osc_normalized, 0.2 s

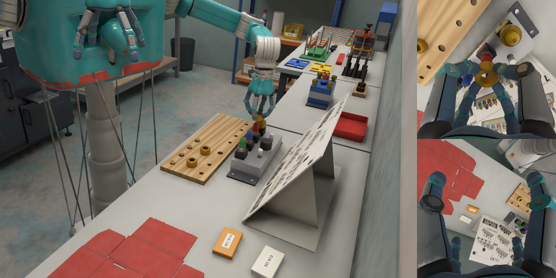R 416 -199 1242, 0 0 -100, 0 100 0, 126, tips 0 -73 123, 72 0 123, 0 72 123, -72 0 123. L 459 302 955, 1 0 -100, -25 97 0, 27, tips 0 21 122, 20 0 122, 0 -20 123, -20 0 123. Base. Camera 1009 -571 1434, -57 65 -50, 73 68 6

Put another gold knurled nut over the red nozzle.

[0.000, 0.000, 0.000, 0.000, 0.000, 0.000, -1.00, 0.000, 0.000, 0.000, 0.000, 0.000, 0.000, 0.000, 0.000, 0.000, 0.000, 0.000, 0.000, -0.003, -0.002, -0.020, 0.000, 0.000, 0.000, 0.80, 0.000, 0.000, 0.000, 0.000, 0.000, 0.000, 0.000, 0.000, 0.000, 0.000, 0.000, 0.000, 0.000, 0.000, 0.000]
